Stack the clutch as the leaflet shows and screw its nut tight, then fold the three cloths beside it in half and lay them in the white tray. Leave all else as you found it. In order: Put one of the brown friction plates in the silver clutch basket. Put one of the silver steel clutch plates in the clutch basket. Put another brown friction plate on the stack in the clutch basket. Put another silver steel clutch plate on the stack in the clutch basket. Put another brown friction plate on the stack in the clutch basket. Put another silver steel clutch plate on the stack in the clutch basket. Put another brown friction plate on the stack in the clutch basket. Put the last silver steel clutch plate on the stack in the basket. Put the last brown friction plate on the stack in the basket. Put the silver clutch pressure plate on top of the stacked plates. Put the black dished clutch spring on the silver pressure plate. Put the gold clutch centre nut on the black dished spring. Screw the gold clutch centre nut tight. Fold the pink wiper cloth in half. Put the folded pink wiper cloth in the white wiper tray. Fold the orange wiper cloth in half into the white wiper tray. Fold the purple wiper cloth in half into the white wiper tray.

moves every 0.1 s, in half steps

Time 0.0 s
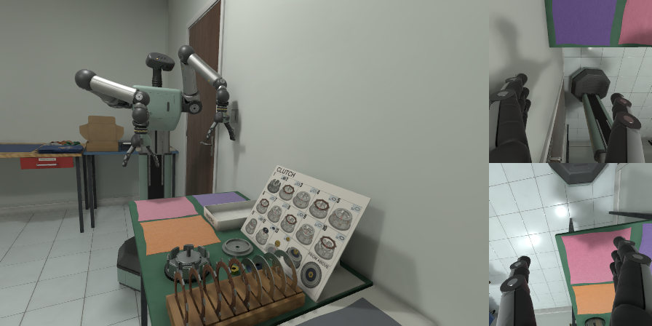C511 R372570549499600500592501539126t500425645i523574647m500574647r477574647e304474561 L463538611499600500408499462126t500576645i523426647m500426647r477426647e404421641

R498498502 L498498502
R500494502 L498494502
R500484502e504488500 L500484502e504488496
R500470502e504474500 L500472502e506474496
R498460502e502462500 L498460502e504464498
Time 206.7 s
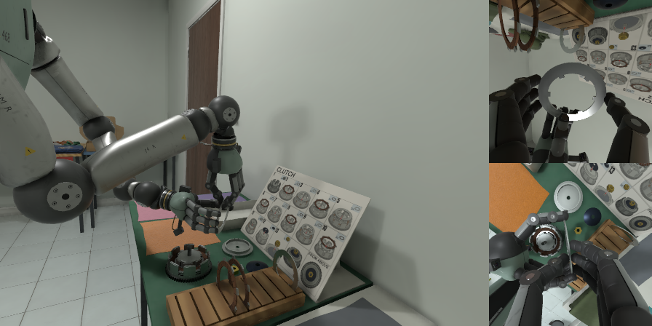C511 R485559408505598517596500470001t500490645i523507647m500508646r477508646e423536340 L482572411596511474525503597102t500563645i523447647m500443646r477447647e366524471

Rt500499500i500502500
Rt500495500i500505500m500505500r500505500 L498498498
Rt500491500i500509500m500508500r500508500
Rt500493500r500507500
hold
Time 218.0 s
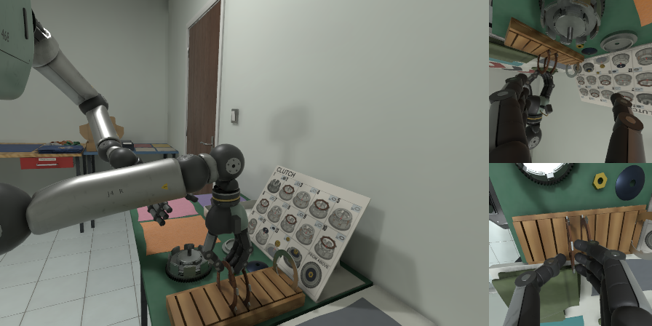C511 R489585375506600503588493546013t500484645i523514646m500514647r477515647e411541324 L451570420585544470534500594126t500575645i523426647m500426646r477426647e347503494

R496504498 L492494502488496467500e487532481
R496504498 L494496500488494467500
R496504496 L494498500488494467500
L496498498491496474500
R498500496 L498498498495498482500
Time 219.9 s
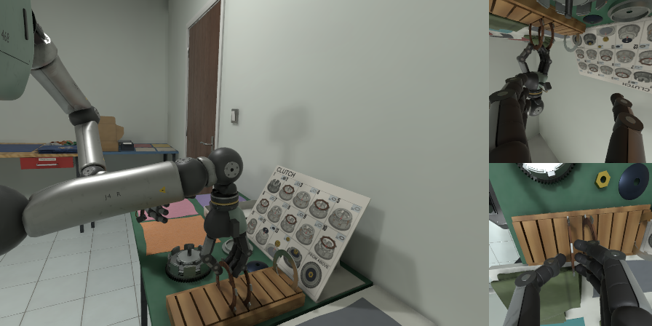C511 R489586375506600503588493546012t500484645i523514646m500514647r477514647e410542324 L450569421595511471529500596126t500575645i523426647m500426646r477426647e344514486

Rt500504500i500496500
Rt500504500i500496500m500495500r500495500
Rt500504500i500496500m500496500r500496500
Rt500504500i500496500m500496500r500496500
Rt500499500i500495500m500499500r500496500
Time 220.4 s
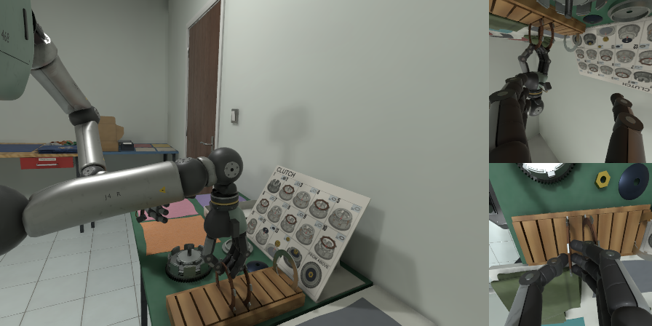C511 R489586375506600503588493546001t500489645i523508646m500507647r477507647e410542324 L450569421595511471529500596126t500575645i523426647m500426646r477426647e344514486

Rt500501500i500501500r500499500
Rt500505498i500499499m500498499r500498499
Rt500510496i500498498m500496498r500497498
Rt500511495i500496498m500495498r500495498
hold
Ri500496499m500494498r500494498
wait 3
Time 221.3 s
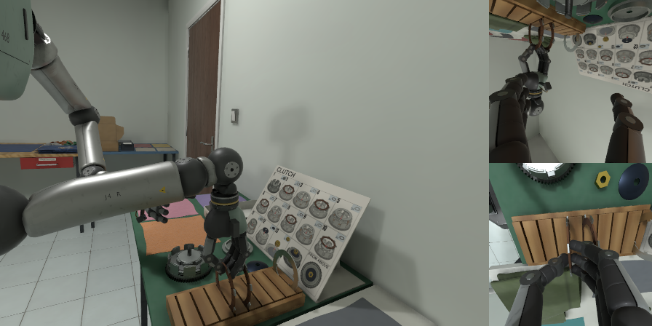C511 R489586375506600503588493546000t500490644i523507646m500506647r477506647e410542324 L450569421595511471529500596126t500575645i523426647m500426646r477426647e344514486

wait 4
R498496498
R498492498
R498486498
R500482498
R500476498
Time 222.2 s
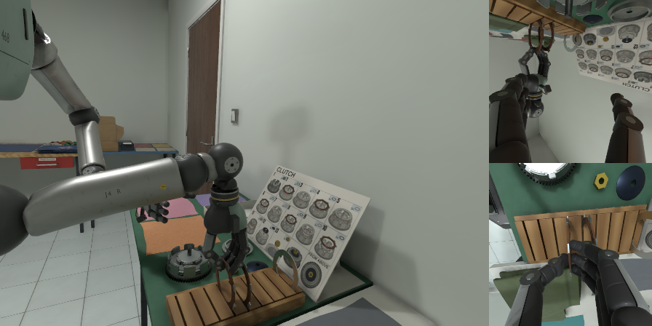C511 R489583375506600503588493546000t500490644i523507646m500506647r477506647e411542324 L450569421595511471529500596126t500575645i523426647m500426646r477426647e344514486

R500472498
R498466500
R496462504
R487462519
R478466535
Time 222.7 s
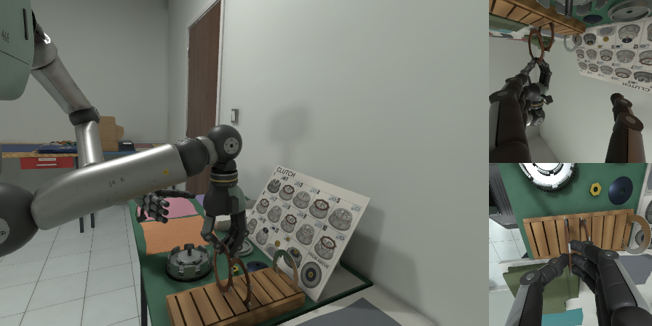C511 R487574378506600503588493546000t500490644i523507646m500506647r477506647e413541325 L450569421595511471529500596126t500575645i523426647m500426646r477426647e344514486

R472470547
R470476552
R468482552
R470482552502502502500
R476480543504508502500
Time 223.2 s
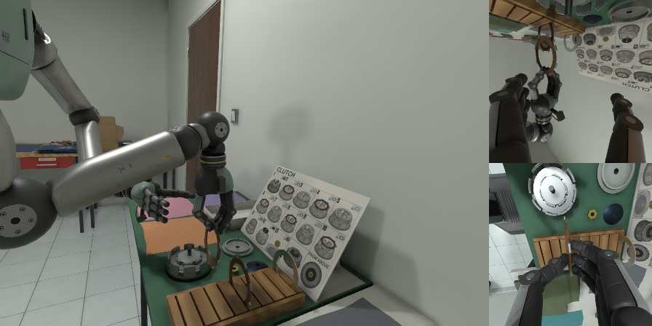C511 R479568392506600503589493545000t500490644i523507646m500506647r477506647e415540329 L450569421595511471529500596126t500575645i523426647m500426646r477426647e344514486

R482478535506514504500t500509496i500495497r500495497
R491480524506518506500
R499486516506522508500
R502490510508524508500
R502490508508524506500
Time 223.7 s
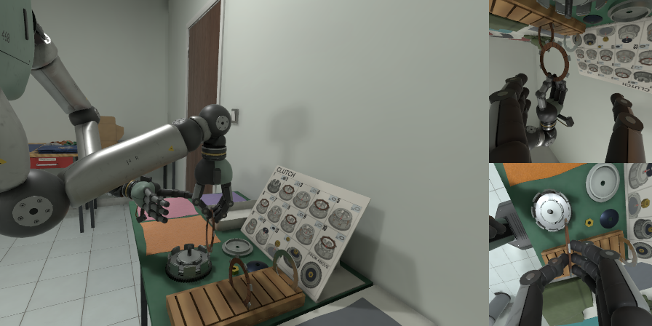C511 R478565398501600509596497526000t500490644i523507646m500506647r477506646e416539335 L450569421595511471529500596126t500575645i523426647m500426646r477426647e344514486

R502490506506524504500
R502490508506526504500
R504492508506524506500
R504492508504524504500
R504490510504526502500
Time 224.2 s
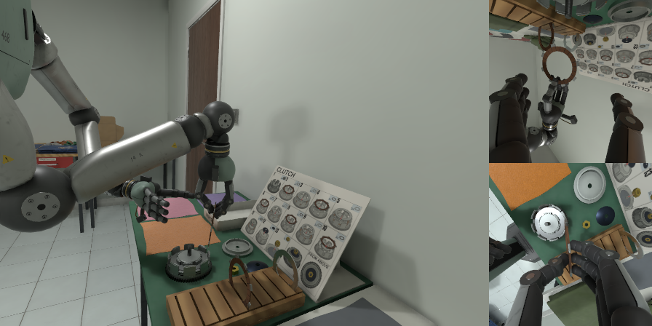C511 R479562401500599514600500503000t500490644i523507646m500506647r477506646e417538337 L450569421595511471529500596126t500575645i523426647m500426646r477426647e344514486

R507488512504526502500
R511488513504526502500
R513488513504524500500
R515490513502524498500
R517490513502524498500
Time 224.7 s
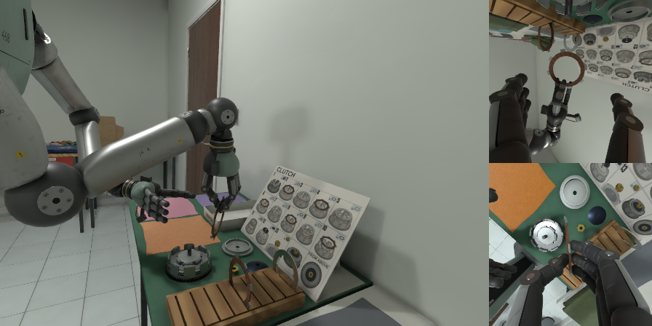C511 R483560406503599516598500478000t500490644i523507646m500506647r477506646e420537339 L450569421595511471529500596126t500575645i523426647m500426646r477426647e344514486

R513492511502520500500
R506494506502512500500
R504496502502506498500
hold
R498498496500500500500
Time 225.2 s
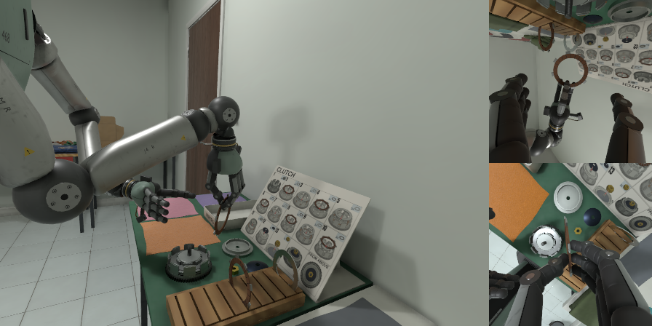C511 R485559408505598517595500470000t500490644i523507646m500506647r477506646e423536340 L450569421595511471529500596126t500575645i523426647m500426646r477426647e344514486

R498498496
hold
hold
L518500491506500498500
L537500484512502497500
L555502477518502497500
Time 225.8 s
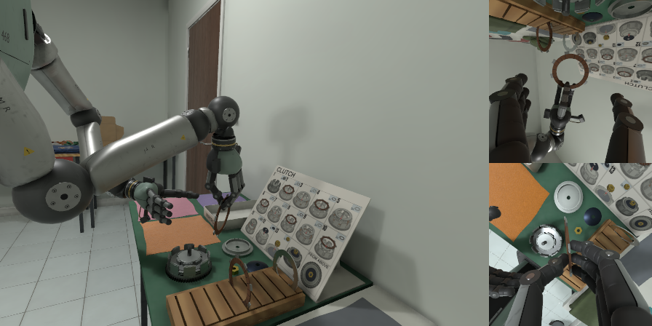C511 R484559408505598517596500470000t500490644i523507646m500506647r477506646e423536340 L454569420595511471530495595126t500575645i523426647m500426646r477426647e347515485

L567504473520502497500
L571504473516502497500
L571506475512502499500
Ri500496498m500493497r500495498 L569506475e559508471
L567506475e557508469
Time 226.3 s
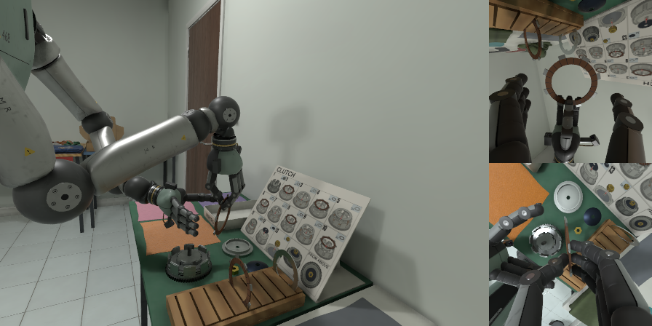C511 R485559407505598517596500470000t500490644i523507646m500506647r477506646e423536340 L473571414595513471531483593126t500575645i523426647m500426646r477426647e362519478

L551504479
L531504486
L514500495
L502498498
hold
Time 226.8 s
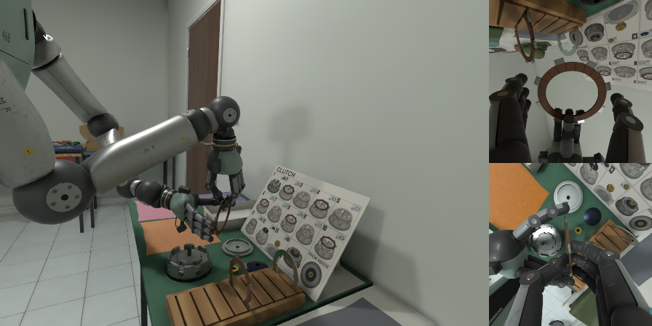C511 R485559407505598517596500470000t500490644i523507646m500506647r477506646e423536340 L482572411595513471531483593126t500575645i523426647m500426646r477426647e368521474

hold
hold
L498498498502500498500t500495500i500504500m500504500r500504500
L498496496t500492500i500507500m500507500r500507500
Lt500489500i500510500m500510500r500510500
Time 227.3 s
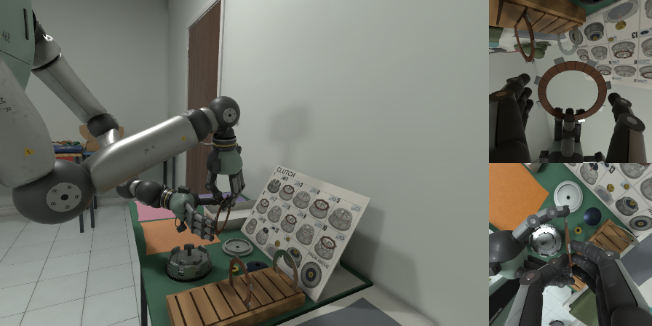C511 R485559407505598517596500470000t500490644i523507646m500506647r477506646e423536340 L482572411595512471531482593120t500570645i523432647m500431647r477432647e368521474

Lt500489500i500510500m500511500r500510500
Lt500491500i500511500m500511500r500511500
Lt500500501i500510500m500510500r500510500
Li500499500m500498500r500499500
Lt500497503i500498501
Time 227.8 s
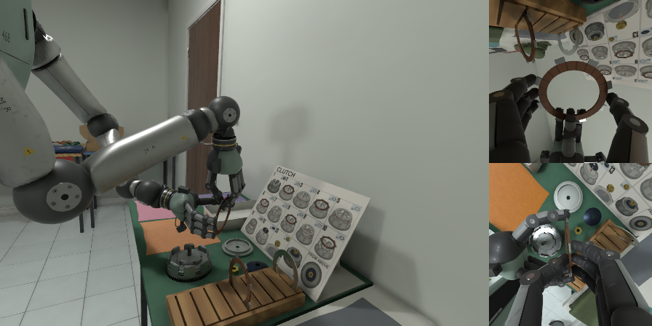C511 R485559407505598517596500470000t500490644i523508646m500506647r477506646e423536340 L482572410595512471531482593108t500567645i523439647m500441647r477440647e368521474

Lt500495502m500497501
Lt500492500i500505500m500504500r500504500
Lt500494500i500506500
hold
Lm500501500
Lt500494501
Lr500503501
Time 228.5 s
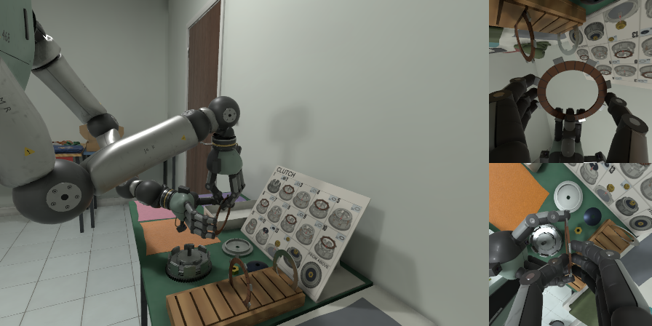C511 R485559407505598517596500470000t500490644i523508646m500506647r477506646e423536340 L482572411595512471531482593105t500564645i523439646m500441647r477439647e368521474

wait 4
Rt500504498i500497499m500496498r500498499
Rt500501500i500499500m500499500r500499500
Rt500499500i500501500m500501500r500501500
Rm500501500r500501500
Rt500499500i500501500m500501500r500502500
Rt500499500i500502500m500501500
Rt500495500i500505500m500505500r500505500
Rt500492500i500507500m500509500r500509500
Rt500493500
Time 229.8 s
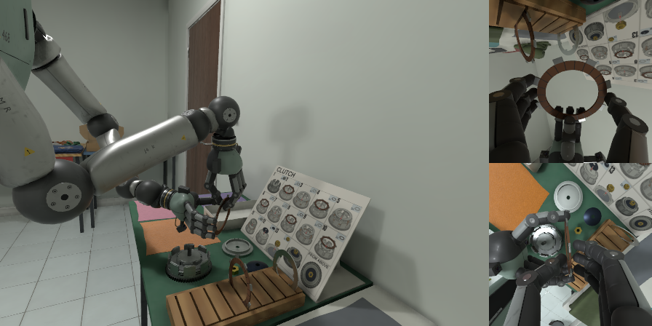C511 R485559407505598517596500470012t500484645i523514646m500513647r477513646e423536340 L482572411595512471531482593105t500564645i523439646m500441647r477439647e368521474

Rt500496500
hold
Ri500501500
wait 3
R498494498
R498488496
R498480494
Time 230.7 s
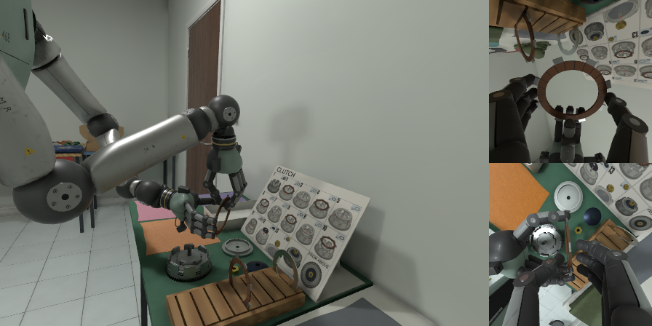C511 R484558407505598517596500470018t500481645i523517646m500517647r477517646e423536340 L482572411595512471531482593105t500564645i523439646m500441647r477439647e368521474

R498476494
R498474494
R498478494
hold
hold
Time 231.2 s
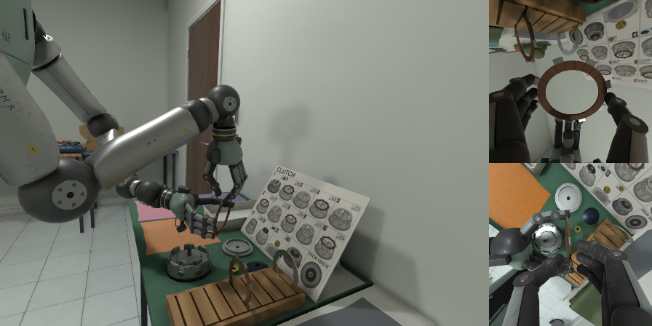C511 R484553406505598517596500470018t500481645i523517646m500517647r477517646e425535339 L482572411595512471531482593105t500564645i523439646m500441647r477439647e368521474

hold
R502498494500496500500m500499499 L496498500500500508500
R505498488502492500500t500504499i500499500m500497499r500499500 L492498502499500516500
R507500482502488500500t500501500m500498500 L488498503499500522500
R509502478502484500500t500502500m500499500 L486500503499500528500
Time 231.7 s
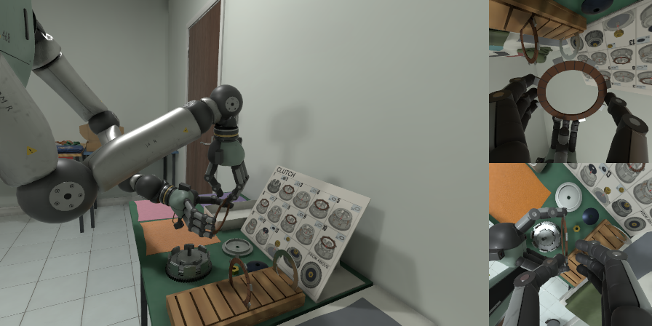C511 R486553404504598518597500476014t500483645i523516646m500515646r477516646e424535340 L480572411593522471533486593105t500564645i523439646m500441647r477439647e367518478

R513502477502482500500t500505498i500498499m500498499r500497499 L486500503501500530500
R513504479502482500500t500499500i500501500m500499500r500501500 L484502503501500530500
R515504479502484500500t500503499i500499500m500498500r500499500 L486502503501500530500
R515504479502484498500t500505499i500498500m500497500r500498500 L486502503503502530500
R517506479502484498500t500507498i500496499m500496499r500496499 L484504501505502530500
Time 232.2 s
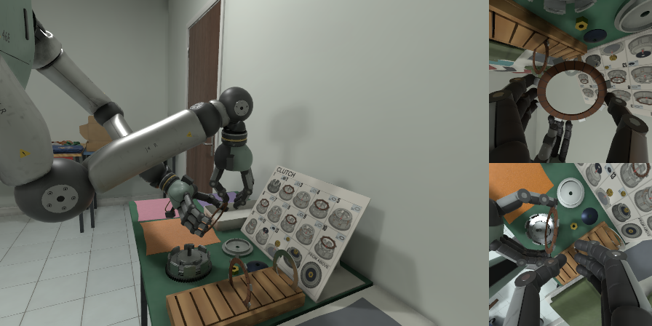C511 R490554399501598520600500492010t500486644i523515646m500513646r477515646e422536341 L477574412583548471536495593105t500564645i523439646m500441647r477439647e368510485

R517508479502482500500t500498501i500500501m500501500r500500501 L484504501505500530500e525466515
R517508481500482500500i500501501r500501501 L486504501505502530500
R519508483500484500500 L486506501507502530500
R519510483500484500500 L484508501507502530500
R519512483500484498500 L482508501509502530500
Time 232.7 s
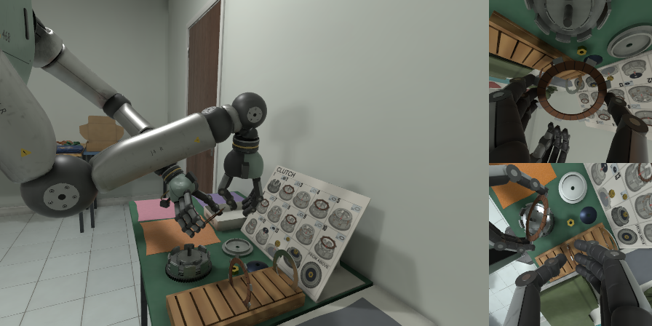C511 R495557394498598521600501509012t500485645i523515647m500514646r477514647e423534343 L472576413566570473537500593105t500564645i523439646m500441647r477439647e375502487

R521512483500484498500 L484508501511504529500
R525514485498482500500 L484506499513504527500
R530518491498484498500 L484506499513506527500
R534522494496484498500 L484508499513508527500
R536524496494484496500 L484506499515508527500
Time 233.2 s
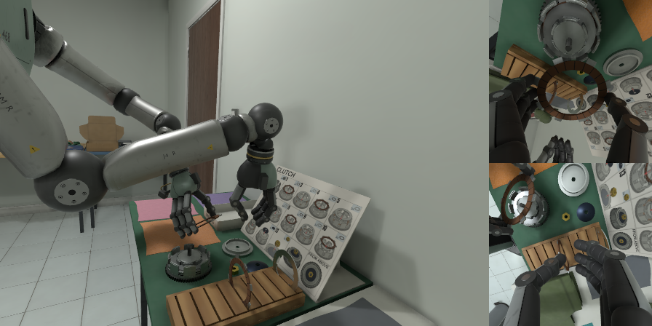C511 R503562391495598518597500524012t500484645i523515647m500514646r477514647e428532345 L468579413545587480542500591105t500564645i523439646m500441647r477439647e387498483

R538524496494486496500 L484506499515508525500
R536524498494488496500 L484508499515508525500
R536524502492488496500 L484508499515508525500
R536526504492490496500 L484510497515508525500
R536526504492490496500 L486512499517508525500
